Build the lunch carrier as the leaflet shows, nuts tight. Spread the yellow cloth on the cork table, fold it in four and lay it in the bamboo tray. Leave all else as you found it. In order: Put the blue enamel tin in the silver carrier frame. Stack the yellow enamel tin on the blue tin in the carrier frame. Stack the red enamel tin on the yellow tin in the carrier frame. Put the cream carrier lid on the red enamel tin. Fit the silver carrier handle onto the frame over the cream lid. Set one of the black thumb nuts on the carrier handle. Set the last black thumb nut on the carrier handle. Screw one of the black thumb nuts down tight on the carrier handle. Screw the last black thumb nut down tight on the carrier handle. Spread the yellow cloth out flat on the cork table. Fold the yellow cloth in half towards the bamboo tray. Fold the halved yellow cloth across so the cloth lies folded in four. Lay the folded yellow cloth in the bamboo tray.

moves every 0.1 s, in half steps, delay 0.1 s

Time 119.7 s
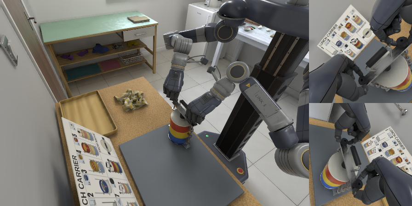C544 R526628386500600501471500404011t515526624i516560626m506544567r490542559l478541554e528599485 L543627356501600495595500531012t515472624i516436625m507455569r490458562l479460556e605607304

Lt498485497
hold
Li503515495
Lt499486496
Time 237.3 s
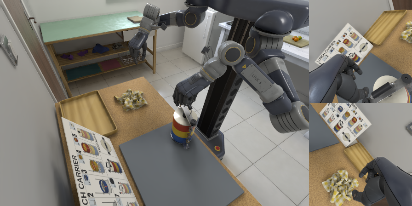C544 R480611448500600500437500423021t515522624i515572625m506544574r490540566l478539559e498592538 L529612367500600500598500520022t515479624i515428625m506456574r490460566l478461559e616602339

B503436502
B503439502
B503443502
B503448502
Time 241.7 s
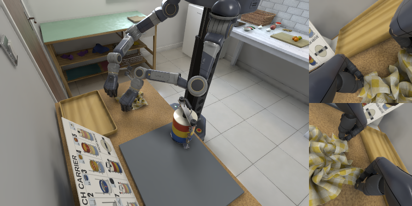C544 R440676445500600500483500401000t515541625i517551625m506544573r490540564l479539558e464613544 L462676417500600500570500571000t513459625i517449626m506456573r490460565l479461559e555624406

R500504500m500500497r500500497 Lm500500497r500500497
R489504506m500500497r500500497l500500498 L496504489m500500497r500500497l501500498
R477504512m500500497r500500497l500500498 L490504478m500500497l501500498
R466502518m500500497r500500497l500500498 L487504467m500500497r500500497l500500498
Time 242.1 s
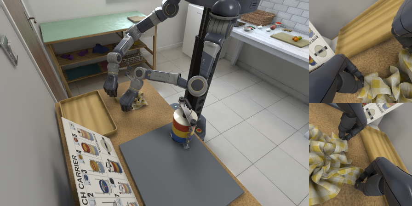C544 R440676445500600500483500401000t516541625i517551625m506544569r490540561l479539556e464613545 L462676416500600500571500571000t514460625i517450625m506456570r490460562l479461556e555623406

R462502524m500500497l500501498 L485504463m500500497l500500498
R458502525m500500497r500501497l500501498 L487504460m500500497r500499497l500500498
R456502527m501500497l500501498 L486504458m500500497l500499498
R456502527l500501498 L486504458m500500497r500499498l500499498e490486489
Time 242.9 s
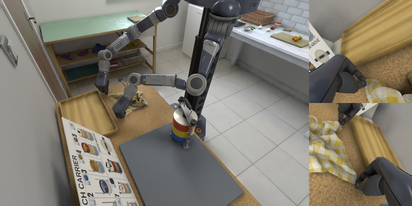C544 R423676454500600499483499401000t515542625i517552626m506545563r490541556l478542551e463613546 L455676402500600500571500571000t515460625i517450625m506455563r490459557l478459551e552619403

R472502518e494490496 L492504471r499499499
R483502512 L496504480r500499499
Rr500501500
Lr500499500
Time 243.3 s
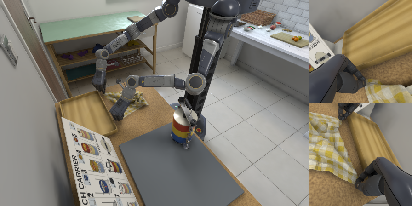C544 R419676456500600499483499401000t515542625i517552626m506545563r490542556l478542551e463611546 L454676398500600500571500571000t515460625i517450625m506455562r490458556l478458551e551618402

hold
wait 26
R499474504 L503478497
R506448504 L506454500
R537442502 L521444518500508500500
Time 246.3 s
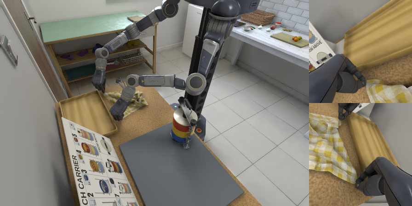C544 R419675457500600500483500401000t515542625i517552626m506545563r490543556l478542551e462611547 L454675397500600500570500571000t514460625i517450625m506455562r490457556l478458551e551617402

R570454506e500492542 L544452538500518500500e538500481
R596474508 L563470557500526500500e556512483
R606490508t501508498i500493498m500500499r500500499l500500499 L573490566500528500500t502493498i501505499m500500501l500500501e565520493
R612500507t501505498i500496499m500500501r500499501l501499501 L576500569500530500500t501495498i500502499m500501503r500501503l501501503e568522500
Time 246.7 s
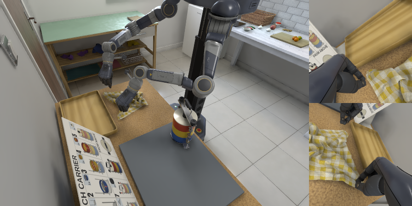C544 R434665458500600500483500402000t514542625i517552626m506545563r490543556l478542551e463609556 L463665406500600500580500560000t514459625i517450625m506455562r490457556l478458551e559618398

R610500507t501504498m500499503r500499502l501499502 L576502569499532498500t501496498i501502499m500501505r500502504l501502504e568520502
R612500507t501503498i501497499m500499505r500499504l501499504 L576502569501532497500t501498499i500499500m500501506r500502506l501502505e565516504
R610500507t501505498i501497499m500499505r500499504l501499504 L574502570502532499500i500498501m500500506r500501505l500501504e563510504
R604510507i501497499 L567514562502528499500m500500505r500501505l500501504e558506504
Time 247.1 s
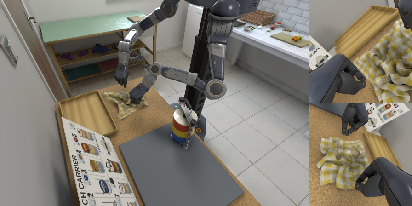C544 R455665459500600500483499401000t514541625i517552626m506544565r490542558l479541553e468614563 L478665419500600500590500543000t514461625i517451625m506456567r490459560l479460555e574623399

R591522507t500504499i500499500m500500502 L558528552502524499500m500500504
R558536504t500503499i500501500m500500502r500499502l500500501 L536540532499516498500t501493498i501504499m500500501r500500501l501500501
R526546502i500500499m500500503r500499503l500499502 L515544514t501493498m500500499r500500498l501499499
R507544502t501506498i501498499m500500502r500500502l500500501 L503540503m500500497l501499498
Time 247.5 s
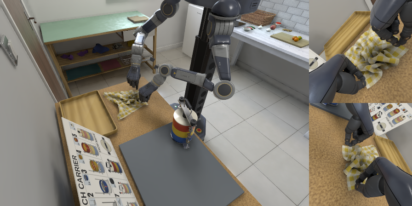C544 R474670461500600499483499402000t514540625i517551626m506544569r490541561l479540556e475622565 L489671430499600500596501526000t514460625i517449626m506456572r490460565l478461558e585624401

R503532501t501504499i500501500r500500501l500500501 L500528500m500500497r500500497l500500498
Rt501503499m500500501r500500501l500500501 Lt501493498i500505498r500499498l500500498
R501504502t501508498i500498499 Lt502488497i501509496m500500498r500499498
R501504502t502513497i501493498m500500499r500500499l501500499 L502504499t502487496i502512495m500500497r500499497l500499498
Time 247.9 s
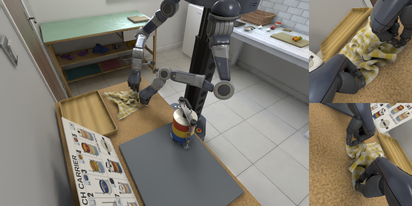C544 R475676461500600500483500401000t514539625i518550625m506544571r490541564l478539557e478624565 L490676431500600500597500526000t514459624i517449626m506456569r490459561l479460556e586626402

Rt501515496i501491496m500500497r500500497l501501498 Lt502487496m500500497l501499498
R501504504t502515496 L504504501m500500497r500499497l501499498
R503504514i501490496m500500497r500500497l500500498 L513504502i500513495m500500497r500499497l500499498
R503504527m500500497r500500497l500500498 L525504504l500500498
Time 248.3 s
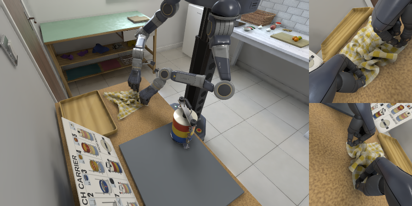C544 R475676461500600500483500401000t514542625i517551625m506544569r490541561l479540556e478624565 L490676430499600500597501526000t514457624i519448626m506456566r490458558l479459553e587626402

R505504539t503512497i502487496m500500497l500500498 L535504503t502489497i500514495m500499498l500499498
R505504547m500500497r500501497l500501498 L539504502r499499499
R507504552m500500497l500501498 L540504501l500499499
R507504557t503511496l500501498 L542504500
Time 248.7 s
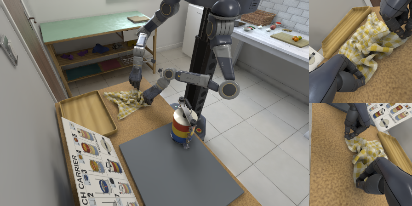C544 R476676469500600499483499402000t513545625i517554626m506544565r490541558l478541553e481623572 L496676431499600500597501526000t513456625i517448626m506455563r490457556l478458551e592625402

R507504559t503512496i502485495m500501498r500501498l500501498 L545504502
R509504558 L545504502
R508504554r499501499 L542504500
R507504551r499501500 L540504499
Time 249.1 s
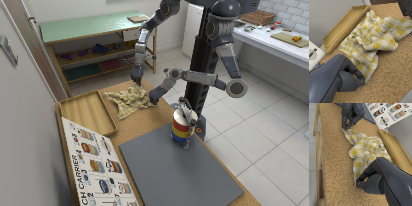C544 R477676479500600499483499402000t513545625i516553626m506545563r490542556l478542551e485619583 L504676431499600500597501526000t513456625i517448626m506455563r489457556l478458551e600622402

R507504546 L536504501
R506504542 L534504499
R505504539 L532504500
R505504534 L528504501
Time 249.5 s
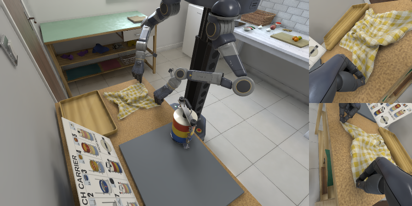C544 R478676489500600499483499401000t512545625i516553626m506545563r490543556l478542551e488613591 L511676431499600500597501526000t513456625i517448626m506455563r489457556l478458551e607618401

R503504522 L520504502
hold
hold
hold
L501476497
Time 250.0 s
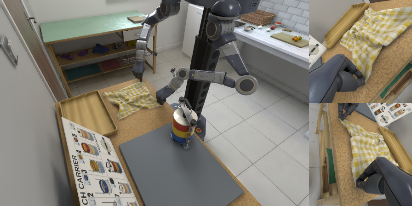C544 R479676492500600499483499401000t512545625i516553626m506545563r489543556l478542551e489611594 L514676432499600500597501526000t512456625i517448626m506455563r489457556l478458551e610616401

L496450495500498500500
L470444485500492500500
L442456473500484500500
L420476464500480500500e420538502
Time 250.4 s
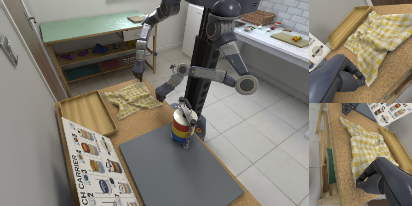C544 R479676492500600499483499401000t512545625i516553626m506545563r489543556l478542551e489611594 L512668430500600500596500529000t512457625i518449626m506455563r489457556l478458551e607616400

L408492459500478500500t503497499i500503499m500500502r500501502l501501502e408536503
L403498457500476500500m500501505r501502505l501502504e403530507
L402498455498474501500m500501507r501502506l501502505e403518507
L402500455498474501500t502497499i499502500m500501506r500501505l500502505e403502501
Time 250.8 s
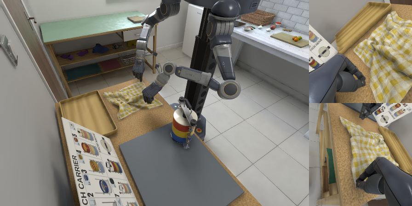C544 R479676492500600499483499401000t512545625i516553626m506545563r489543556l478542551e489611594 L495665422500600500591499542000t513458625i517449626m506455564r490458557l478459552e588624400

L402500453499476503500t502496499m500500505r500501504e402490497
L401498451499476503500t502495498i500503499l500500502e404482497
L404500452499476503500t502494498i501505498m500500501r500500501e403474501
L409508457497476503500i501506498m500500498r500499498l501499499e410472507
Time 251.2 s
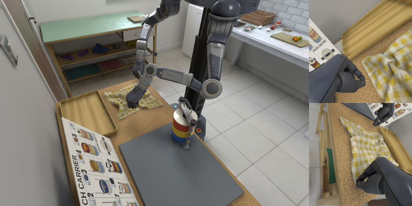C544 R479676492500600499483499401000t512545625i516553626m506545563r489543556l478542551e489611594 L474666412501600501582499558000t513459625i516448626m506456572r490460564l478461557e567622400

L420518462497478503500m500500497l501499498e420476514
L447534476499486503500m500500497r500500497
L477544487t502495498m500500498r500500498l500500498
L496540493i501505498
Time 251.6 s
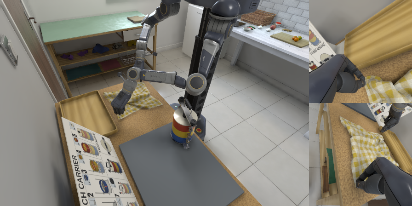C544 R479676492500600499483499401000t512545625i516553626m506545563r489543556l478542551e489611594 L455669404501600501571499570000t513458625i517448626m506456570r490459562l479460556e551618402

L501528497i501505499
L502514499498500501500t502496498i501504499
Lt502492498i501507497
Lt503487497i502511496m500500498r500499498l500500499
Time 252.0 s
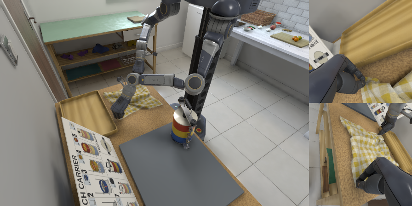C544 R479676492500600499483499401000t512545625i516553626m506545563r489543556l478542551e489611594 L454676402500600500570500571000t513459624i517449626m506456569r490459561l479460555e550619404

Lm500500497l500499498
R502504506 L502504499r500500497
R503504509 L504504488t503488496i501512495m500500497r499499497l500499498
R506504513 L508504474t503487496l500499498
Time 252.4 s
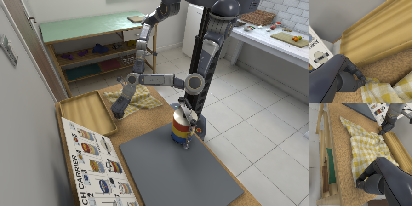C544 R479676492500600499483499401000t512545625i516553626m506545563r489543556l478542551e489610595 L454676402500600500570500571000t513457625i518449626m506456566r490458559l478459554e550619404

R508504516 L511504463m500499498
R508504516 L512504460m500499498r500499499
R508504516 L513504462e511494488
R507504515 L512504466e509494489
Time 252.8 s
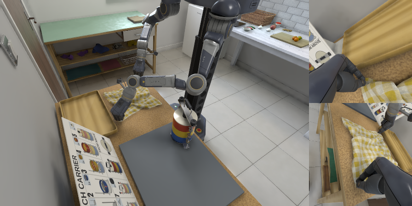C544 R480676494500600499483499402000t512545625i516553626m506545563r489543556l478542551e491609597 L454676398500600501571500571000t513458625i517449625m506456564r490457557l478458551e552619403

R506504511 L509504478e506498494
hold
hold
hold
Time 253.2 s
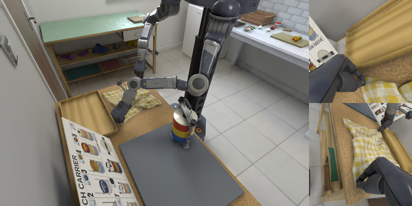C544 R480677496500600499483499401000t512545625i516553626m506545563r489543556l478542551e492608598 L456676393500600501571500571000t513458625i517449625m506455563r490457556l478458551e553618401

hold
R501476502 L504478494
R496452499 L510452499
R477444482 L523444513498510501500
R456454469 L542454530500520500500e544500481
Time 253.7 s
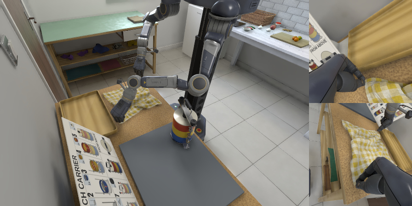C544 R480672496500600500483500401000t512543625i517552626m506545563r489543556l478542551e490606598 L456672393500600500570500571000t512457625i517449625m506455563r490457556l478458551e554618400

R437474452 L562474545500528500500e563510485
R423490441t503500499i500499500m500499503r500499502l501499502 L573492554500534500500t504491497i502509497m500500501e578518495
R418498437m500499506r500498505l501498505 L579500558502536499500r500500501l501500501e583520502
R418500439t503505498i501495499m500499507r500498507l501498506 L579500560502536499500i501509497m500500502r500501501l501501501e582516504
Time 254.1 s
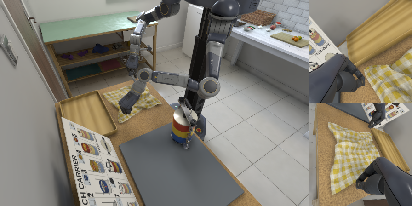C544 R469666488500600500483500401000t512543625i517552626m506545563r489543556l478542551e477604589 L466665400500600499581501559000t512457625i517449625m506455563r490457556l478458551e568620398

R418500439t502505498i501495498m500500505 L581500559500536500500t503496499i500504499m500501503r500501502l501501502e579510503
R416498440t502506498r500500502 L581500559500536500500t502497499m500501504r500501503l500501503
R418498439t502504499i500497499 L579500560501536497500t502497499i501503499m500501505r500501504l500501504
R419498441t502503499i500501500m500500502r500500501l500500501e462488424 L579500560501538497500t502497498m500500505r500501504
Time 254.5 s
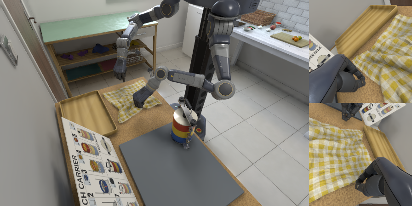C544 R451665474501600500483500401000t513540625i517551625m506544570r490540563l479540557e465603574 L483665413499600499594501535000t513458625i517448626m506456565r490458558l479459553e586623399

R417500441t502503499m500500503r500500502l500500502e465486421 L581502559501538497500r500501503l501501502
R417502441t501503499 L579504558502536499500t502495498i500505498m500500501
R427512446t501503499i500502500r500500502 L570514552502532499500m500500499r500500499l501500500e555462488
R438524455m500500501 L559526543501528497500i501504499m500500498l500500499e540466487
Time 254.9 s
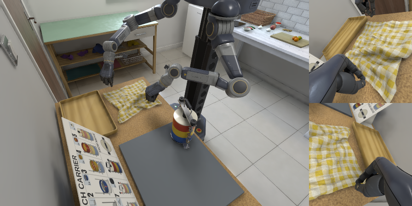C544 R433665461501600500483500401000t514539625i517550625m506544573r490541564l478539558e458601557 L500665426500600500600500509000t513459624i517448626m506456571r490459562l479460556e601618399

R461540473 L539540527499518498500
R482548491 L518546511l500500499
R496540501 L506540504m500500499
R501526504 L503528503
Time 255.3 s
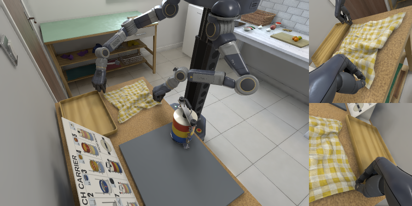C544 R421673452501600500483500401000t513539625i517550625m506544574r490541566l478540559e458604545 L510673433500600500600500492000t513459624i518448626m506456569r490459561l478460556e608615399

R503514503 L501514502t502496498r500500499
R501504502t502512498i501494498m500500498r500500499l501500499 Lt502494499i500505498
Rt503517496i502489496m500500497r500500497l501500497 Lt502490497i501509496
Rm500500497 Lt503487497i502511496m500500498r500499498l500499498
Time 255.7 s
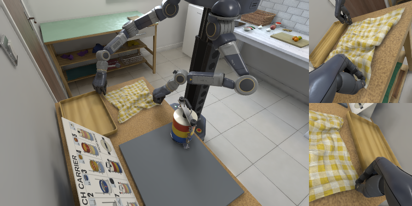C544 R421676452500600500483500401000t513539625i517550625m506544574r490541566l478540559e459606544 L510676433500600500600500492000t513459624i518449626m506456568r490459561l479460555e608616400

Rm500500497r500500497 Lm500500497r500499497l501499498
Rt502517495m500500497r500500497l501500498 Li501512496l501499498
Rm500500497l501500498 Lt503488496m500500497r500499498l500499498
Rm500500497r500500497l500500498 Li499512495m500499498r500499498
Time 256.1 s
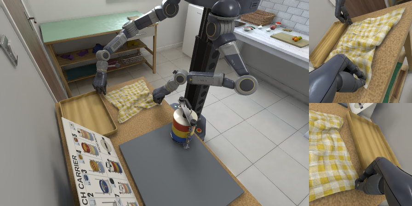C544 R421676452500600500483500401000t514540626i519549625m506544570r490540562l479540556e459606544 L510676433500600500600500492000t513457624i520449626m506456566r490458559l479459553e608616400

Rt502518495i500488495m500500497r500501497l500500498 Lm500499498l500499498
Rm500500497l500500498
R497504505m500500497r500501497l500501498 L509504497t505487497r499499499
R491504511m500500497 L519504494
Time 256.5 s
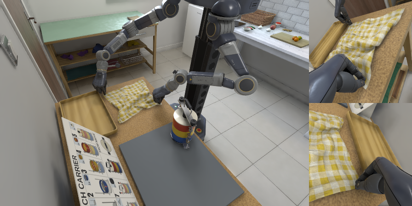C544 R421676452500600500483500401000t513541626i517549625m506544566r490541559l479540554e459606544 L510676434500600500600500492000t511457624i518451625m506455563r490458557l478458551e607616400

R487504517m500501497r500501498l500501499 L528504490i501511496
R486504522l500501499 L534504488t505487496
R486504522t503517495r500501499 L536504488t505486496i501513495
R488504521r500501499 L535504490
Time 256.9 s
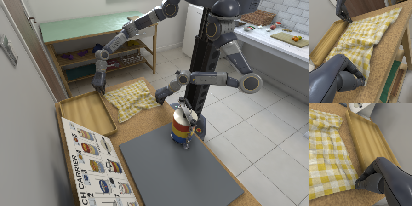C544 R419676453500600499483499401000t513541626i517549625m506545564r490542557l478541552e460606545 L514676432500600500600500492000t511456625i518450625m506455563r490457556l478458551e612613400

R488504521 L530504490t506486496
R487504519 L528504490
R491504516 L521504495
R494504513 L514504497
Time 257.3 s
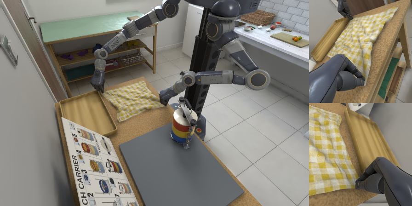C544 R417676457500600499483499401000t513542626i517550625m506546563r490543556l478541551e460607546 L520676430499600500600501492000t510456625i517449625m506455563r490457556l478458551e618608400

Re498494501
hold
hold
hold
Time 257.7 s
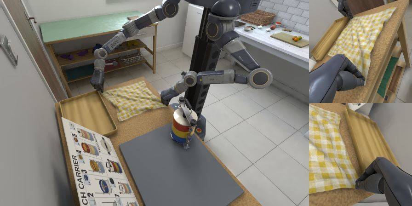C544 R416676458500600499483499401000t513542626i517550625m506546563r490543556l478541551e459606546 L522676430499600500600500492000t510456625i517449625m506455563r490457556l478458551e619607400

L501476497
L496452495500498500500
L473444490500490500500
L451454479500480500500
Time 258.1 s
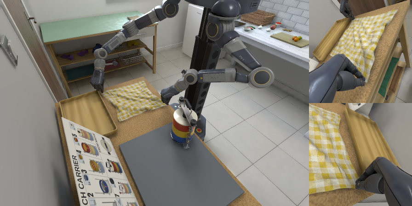C544 R416676458500600499483499401000t512542626i517550625m506546563r490543556l478541551e459606546 L522673430500600500600500492000t510457625i517450625m506455563r490457556l478458551e619604399

L428474467500472500500
L413492460500468500500t505500499i500499500m500501503r500501503l501501502
L406500458500466500500m500502506r500502505l501502505
R500504506 L406500458498464501500m500501508r500502507l501502506
